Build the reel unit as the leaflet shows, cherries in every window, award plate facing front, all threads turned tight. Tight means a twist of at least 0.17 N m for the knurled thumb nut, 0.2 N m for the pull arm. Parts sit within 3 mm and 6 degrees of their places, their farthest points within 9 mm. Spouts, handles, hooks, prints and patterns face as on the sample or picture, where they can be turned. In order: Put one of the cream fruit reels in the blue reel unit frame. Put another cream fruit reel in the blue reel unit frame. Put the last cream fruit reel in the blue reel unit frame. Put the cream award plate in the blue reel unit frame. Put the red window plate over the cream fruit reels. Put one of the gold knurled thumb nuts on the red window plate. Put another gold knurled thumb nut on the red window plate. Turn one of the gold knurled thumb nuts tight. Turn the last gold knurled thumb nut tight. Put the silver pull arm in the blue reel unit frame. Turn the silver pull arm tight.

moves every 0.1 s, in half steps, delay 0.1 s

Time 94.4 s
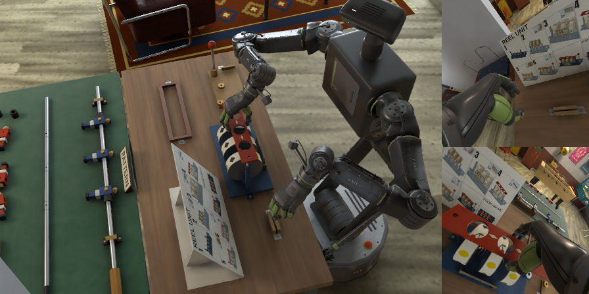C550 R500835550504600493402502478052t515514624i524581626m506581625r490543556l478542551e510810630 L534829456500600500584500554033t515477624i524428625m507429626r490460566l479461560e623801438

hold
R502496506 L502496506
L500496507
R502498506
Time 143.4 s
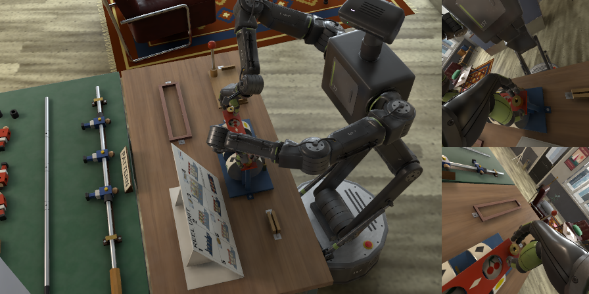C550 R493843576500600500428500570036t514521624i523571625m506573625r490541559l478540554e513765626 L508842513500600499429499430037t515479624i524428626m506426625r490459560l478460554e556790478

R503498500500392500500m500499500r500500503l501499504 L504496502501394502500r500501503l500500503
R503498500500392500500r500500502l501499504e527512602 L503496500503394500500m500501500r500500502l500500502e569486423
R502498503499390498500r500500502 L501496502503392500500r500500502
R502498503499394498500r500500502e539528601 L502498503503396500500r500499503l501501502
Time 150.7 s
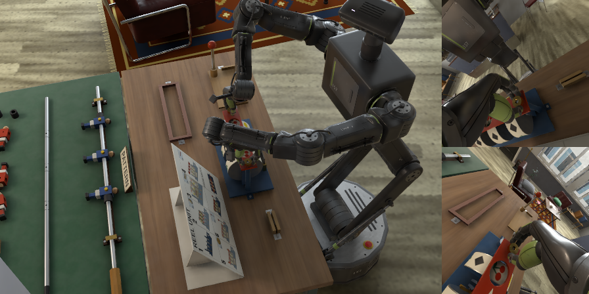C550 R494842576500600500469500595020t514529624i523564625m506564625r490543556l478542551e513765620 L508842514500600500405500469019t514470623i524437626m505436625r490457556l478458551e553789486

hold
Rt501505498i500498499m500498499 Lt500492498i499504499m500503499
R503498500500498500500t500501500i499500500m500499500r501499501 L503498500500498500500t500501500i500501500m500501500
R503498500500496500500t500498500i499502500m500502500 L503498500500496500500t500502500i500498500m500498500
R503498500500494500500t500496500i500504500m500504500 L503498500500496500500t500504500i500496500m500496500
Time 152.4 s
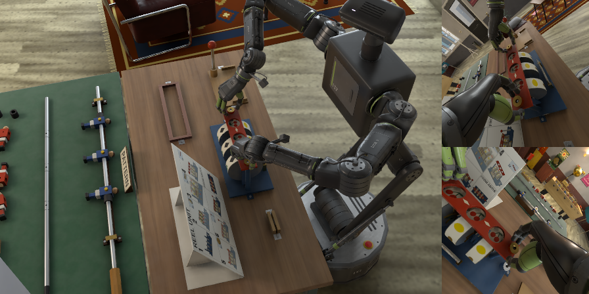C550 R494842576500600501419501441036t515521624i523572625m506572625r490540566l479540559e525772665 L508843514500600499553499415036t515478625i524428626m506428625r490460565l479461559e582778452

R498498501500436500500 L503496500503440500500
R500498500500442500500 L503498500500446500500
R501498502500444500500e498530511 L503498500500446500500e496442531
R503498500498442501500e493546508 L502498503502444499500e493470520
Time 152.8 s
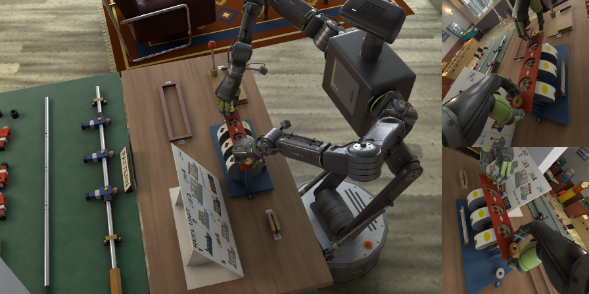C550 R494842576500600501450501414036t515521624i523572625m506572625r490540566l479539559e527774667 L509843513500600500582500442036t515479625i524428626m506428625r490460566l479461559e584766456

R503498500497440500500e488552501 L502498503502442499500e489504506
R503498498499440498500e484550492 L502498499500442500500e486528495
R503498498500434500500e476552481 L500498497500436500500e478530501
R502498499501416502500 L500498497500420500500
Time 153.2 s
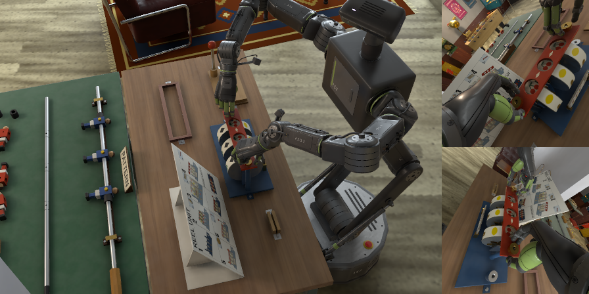C550 R494842576501600500496500400036t515521624i523572625m506572625r490540566l478539559e524786667 L509842514500600500599500486036t515479625i524428626m506428625r490460566l479461559e581766458

R502498499500402500500 L501498502501404502500
R502498499497394500500 L502498503501398502500e438488564
R500498500498390501500 L502498503502396499500
R500496500498390501500 L503498500502394499500e436496581
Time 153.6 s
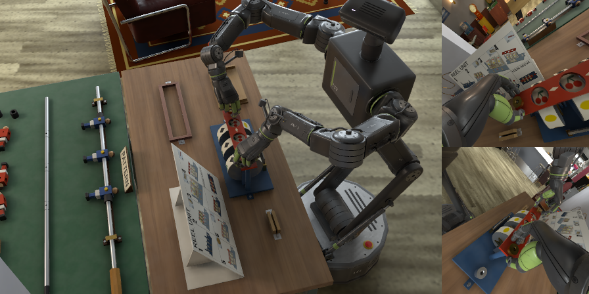C550 R494843576500600500563500422036t515521624i523572625m506572625r490540566l478539559e515791653 L508842514499600500585500552036t515479625i524428626m506428625r490460566l479461559e569765470

R502498499500390500500e463496398 L503500500500394497500
R503498498501390502500 L503498500500394497500e448514574
R503496498502392503500 L506500501500394497500
R502494499502392503500e488466414 L504498499500394500500e461516565
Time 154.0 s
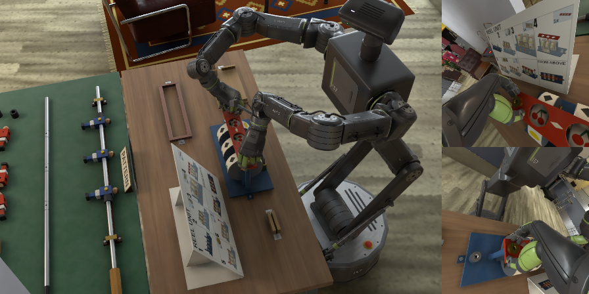C550 R494842576501600499600499492036t515521624i523572625m506572625r490540566l478539559e509789634 L508842514500600500523500597036t515479625i524428626m506428625r490460566l479461559e558767485

R503500500503404500500t500508500i500492500m501492500e496450425 L504502499502408499500t500491500i500510500m500509500
R501496502501444502500t500511500i500489500m501488500 L503496500500446500500t500497499i500503499m500502499
R503496500501480502500t500511500i500489500m500489500 Lt501490498i499505499m500504499r500500499l500500499
R503498500501496502500t500503499i500499499m500499499 L503498500500496500500t500495500i500506500m500505500r500500501l501500500
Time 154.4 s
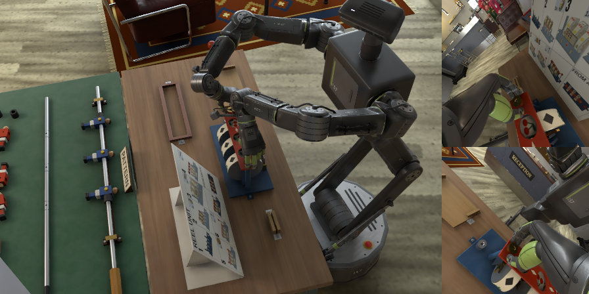C550 R494842576501600500589500545022t515528624i524565626m507565626r490540566l478539559e508783625 L508842514500600500470500595026t515474624i524433625m506432625r490460566l479461559e555770491

R500498500501498502500t501510497i499497498m499497497r500500497l500501498 Lt500498500i500504500m500504500
R500500500t502519494i499493497m499493496l501500497 L502500499t500504501i500499500m500504501l500500501
Rt502519493i499491497m499492496r500500497l501501497 Lt501495499i499504499m500502499r500500499l499500500
Rt502519494i499489497m500490496r500500497l501501497 Lt501486496i499508497m500506497r500500497l500500498
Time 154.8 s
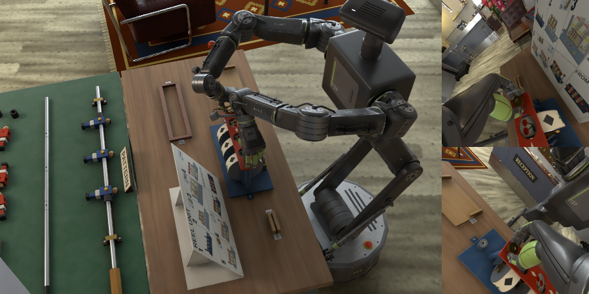C550 R493843576500600500589500546020t515530624i523565625m506565625r490540564l479539558e508783624 L508842514500600500469500595022t515472624i524434626m506435626r490460566l479461560e555770491

Rr500500497 Lt502478493i498512497m499509496
R504496502500512500500r500500497l500500498 L503498500500514500500t501486496i499508498m500506498r500500497l501499497
R504498502500554500500r500500497l500500498e502500526 L503498500500552500500t501488496r500500497
R504498502498592501500 L503498500501588502500l501499498
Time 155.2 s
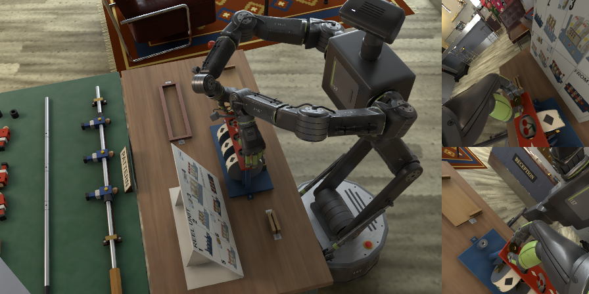C550 R493843576500600500592500539019t515530624i524564625m506564624r490540560l479540554e508783627 L508842514500600500477500597019t515470624i524436625m506436625r490460563l479460557e556768490

R504498502498608501500m500491497r500501497l500501498e510504573 L503496500500604503500t501487496r500500497l500500498e536470448
R504498502500610500500 L501496502500606503500t502485495i498509497m499507497r500500497l500500498
R504498502500612500500e525500589 L500496500498606501500t502483495i498510497m499508497l500500498e548484434
R506498501500612500500t503520494r499501499l500501499 L502496499498606501500t503481494m500509496r500499497l500499498
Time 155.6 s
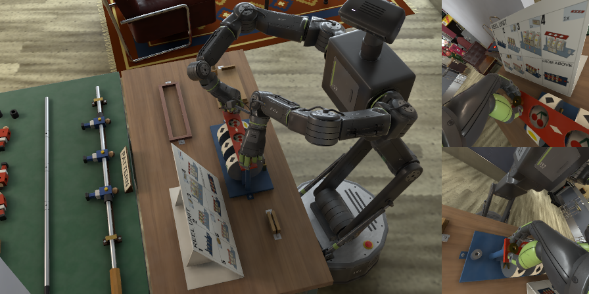C550 R493843576499600500596501473019t514530624i524564625m506564625r490541557l479541552e510783639 L508843514500600500542500591019t514470624i524436625m506436625r491460560l479460555e562764481

R506498501500612500500e540492593 L502496499498606501500l500499498e559502423
R506500501497610500500 L502496499501602502500m500508497l500499498
R506500501498604501500t504520493r500501499e544482572 L502496499501598502500r499499499e559514433
R506500501500598500500 L502496499500594500500
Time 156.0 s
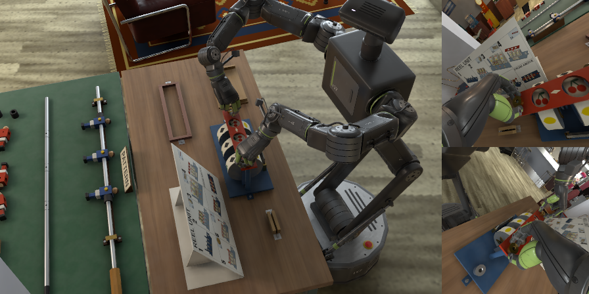C550 R493843576500600500538501407019t514530624i524564625m506564625r490542557l478542551e521781662 L509843514500600500596500527018t515470624i523436625m506436625r491459557l478459552e577765461

R504500499500586500500e533464533 L500496500498582501500e537498472
R504500499500572500500 L501496502501566502500i499510497r500499499
R504500502500564500500e518456504 L503496500501560502500
R506500501500562500500e511470502 L500496500501560502500e509512488
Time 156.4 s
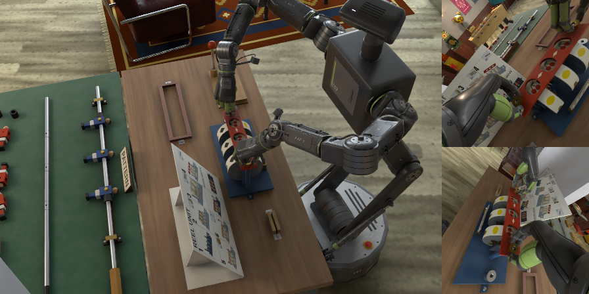C550 R494842576500600501485501401019t515530624i524564625m506564625r490542556l478542551e526775666 L509843514500600500597499476018t515470624i524436625m506437625r490458557l478459552e583765457

R506500501501562502500e503494500 L501496502498560501500
R506500501500562500500e496514501 L501496502498560501500
R504500499498562501500e488524494 L503496500500560500500
R504500499500570503500e478534484 L502496499500568500500
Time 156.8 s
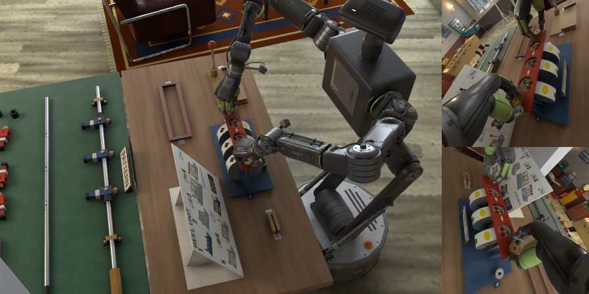C550 R494842576501600500444501417019t515531624i524564625m506564625r490542556l478542551e527773667 L508843514500600500578500437018t515470624i524437625m506437625r490458556l478459551e584770454

R504498499501580502500e467534470 L502496499498578501500
R502500499500590500500 L503496500500586503500
R502500499500600500500 L502496499500596500500
R502498499501606502500 L502496499500604500500e431532555
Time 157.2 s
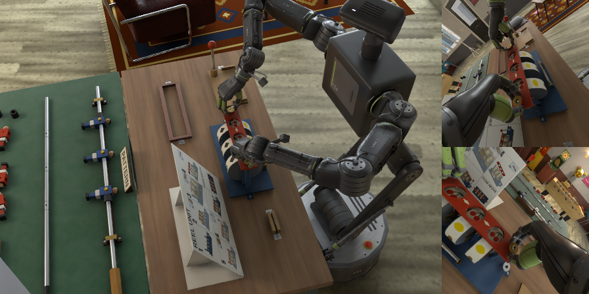C550 R494842576501600499405501470019t516530624i524564625m506564625r490542556l478542551e519777657 L508843514499600500526500403018t516470624i524436625m506437625r490458556l478459551e575787456

R502498499501610502500e457476387 L503496500500608500500
R502498499501612502500e466478385 L503496500498608501500t500482494i498512496r500499500
R502498499503612500500e477478390 L503498500498608501500
R502498499503610500500e488474398 L504498499498606501500
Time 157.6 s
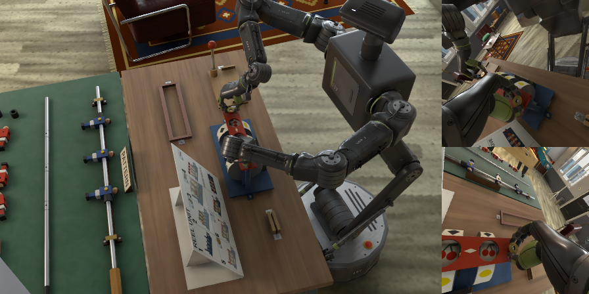C550 R494843576500600499412501548019t516530624i524564625m506563625r490542556l478542551e512772635 L508843514500600500449500414018t517469624i524435626m506437625r490457556l478459551e560789472

R500496500501610502500e500464407 L504498499498606501500
R500496500501598502500e505470426 L504498499497594500500
R500496500501558502500 L504496499497556500500
R503498500500474500500e498508517 L504498499500476500500t495482494m501506498
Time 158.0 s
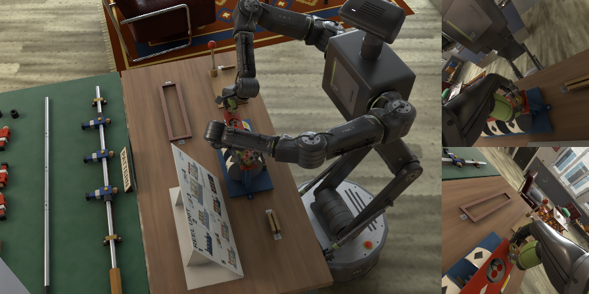C550 R494843576500600500467500594019t515530624i524564625m506563625r490542556l478542551e512767621 L508843514500600500406500467018t520470624i524435626m505438624r490457556l478459551e552789486

L503498498501460502500
hold
hold
hold
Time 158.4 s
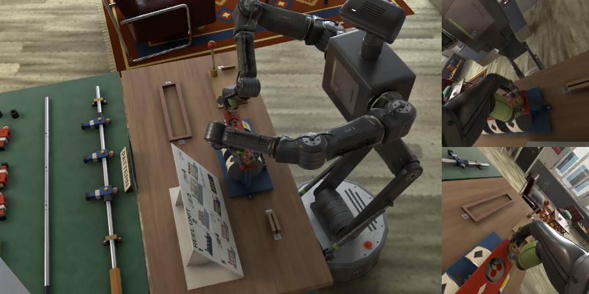C550 R494843576500600500452500587019t516530624i524564625m506563625r490542556l478542551e512768624 L508843514499600501412500452018t517470624i524436625m506437625r490457556l478459551e554789482

R502498499500522500500e501496484
R500496497500540500500e503488470
R500496497500530500500
Lt495482493
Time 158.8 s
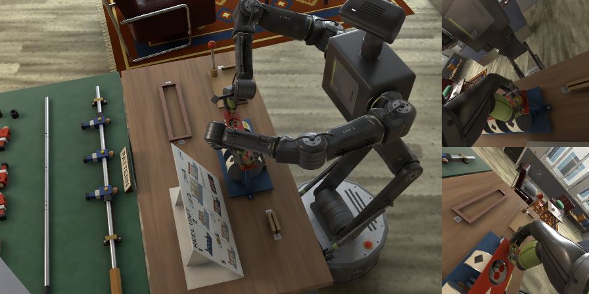C550 R494843576500600500469500595019t515530624i524564625m506564625r490542556l478542551e512766620 L508843514499600501412500452018t517470624i524436625m506437625r490457556l478459551e554789482

hold
R502496499500500500500
Rt502515496i498493498m500494498
R502498499500498500500t501505499i499498499m500498499
R502498499500496500500t500499500i500501500m500501500
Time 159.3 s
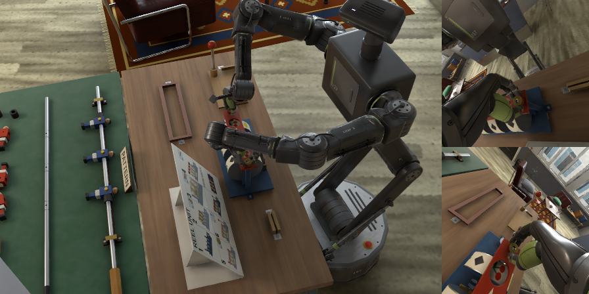C550 R494843576500600500469500595020t515529624i524564625m507564625r490542556l478542551e512766620 L508843514499600501412500452018t516470624i524436625m506437625r490457556l478459551e554789482

R503498500500496500500t500497500i501503500m500503500
R503498500500488500500t500495500i500505500m500505500
R503498500500452500500t500493500i500507500m500507500r500500503l501498502e506488518
R503498500500414500500i500505500m500505500r500499504l500499503
